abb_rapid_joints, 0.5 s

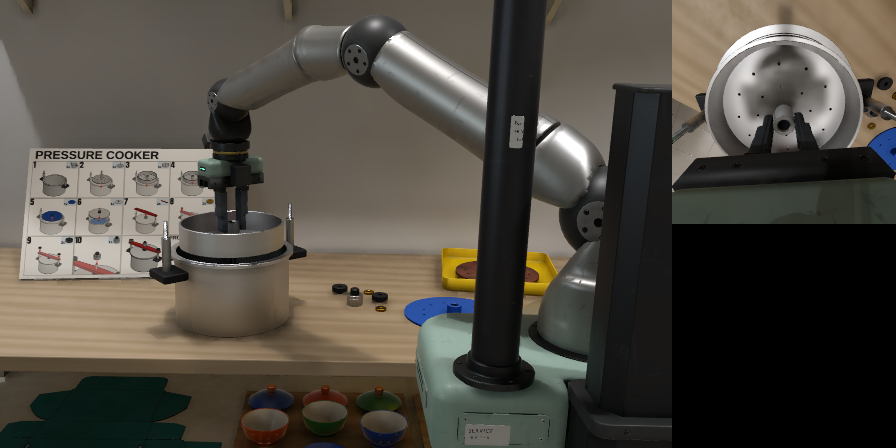R joints -58 56 -17 56 15 70 3, 477 523 182, 0 0 -100, 64 -77 0, 27. Torso joints 579. Base. Camera -830 323 498, 97 1 -23, 1 -100 2
MoveAbsJ [-58.1,55.6,-17.2,56.2,14.8,70.1,3.3], vmax, fine, tool0;
g_MoveTo 27.1;
Set_torso [579.1];
Set_base [0.0,0.0,0.0];

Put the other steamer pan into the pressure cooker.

MoveAbsJ [-57.9,56.6,-16.9,56.2,14.9,68.9,3.2], vmax, fine, tool0;
g_MoveTo 0.2;
Set_base [-0.1,0.0,0.0];
